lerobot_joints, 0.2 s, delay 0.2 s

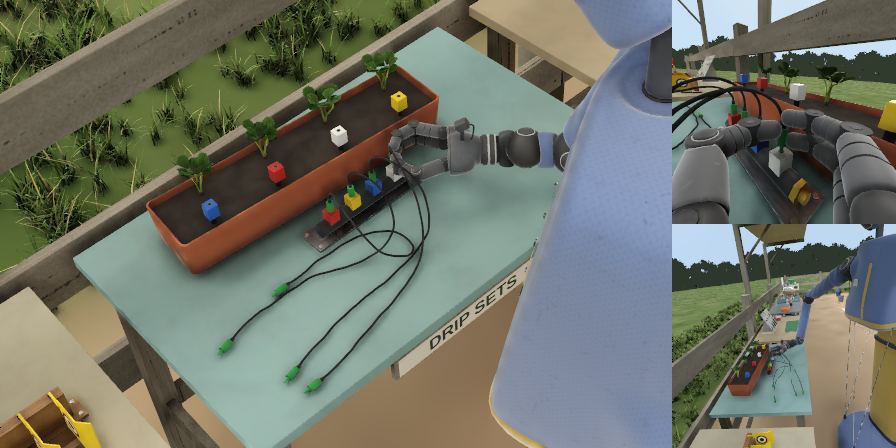R joints 37 63 -104 84 60 17 162, 712 -440 91, 85 53 0, 53 -85 1, 1, tips 0 -14 158, 15 6 161, -15 13 161. Torso joints 915. Base. Camera -219 844 1622, 44 -52 -73, -82 -56 -10
{"j1.pos": 36.6, "j2.pos": 62.6, "j3.pos": -103.6, "j4.pos": 84.3, "j5.pos": 59.6, "j6.pos": 16.5, "j7.pos": 162.1, "grip.pos": 0, "thumb_x.pos": 0.0, "thumb_y.pos": -14.0, "thumb_z.pos": 158.0, "index_x.pos": 15.2, "index_y.pos": 5.7, "index_z.pos": 160.8, "middle_x.pos": -15.2, "middle_y.pos": 12.5, "middle_z.pos": 160.9, "t1.pos": 914.8, "forward.pos": 0.0, "left.pos": 0.0, "turn_left.pos": 0.0}

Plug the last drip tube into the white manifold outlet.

{"j1.pos": 36.4, "j2.pos": 62.3, "j3.pos": -103.4, "j4.pos": 83.9, "j5.pos": 59.6, "j6.pos": 16.6, "j7.pos": 162.2, "grip.pos": 0, "thumb_x.pos": 0.0, "thumb_y.pos": 6.6, "thumb_z.pos": 144.5, "index_x.pos": 15.2, "index_y.pos": -12.8, "index_z.pos": 148.4, "middle_x.pos": -15.2, "middle_y.pos": -7.0, "middle_z.pos": 149.4, "t1.pos": 914.8, "forward.pos": 0.0, "left.pos": 0.1, "turn_left.pos": 0.0}
